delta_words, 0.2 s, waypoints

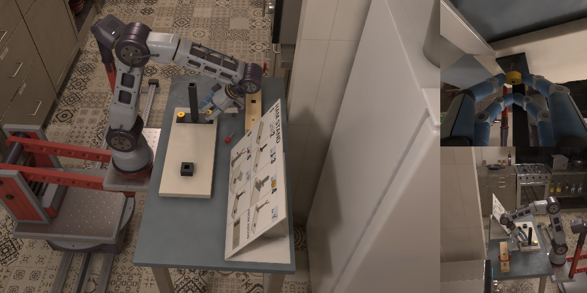R -73 1043 1065, -62 75 21, -32 0 -95, 20, tips 19 -18 146, 18 18 146, -18 4 145, -18 -5 145. Base. Camera 1121, -1 76 65, 100 2 0

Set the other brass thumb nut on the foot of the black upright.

R down 1 away 1 tipaway 1 close 14t500528486i501460477m500464474r500535475 B500500500
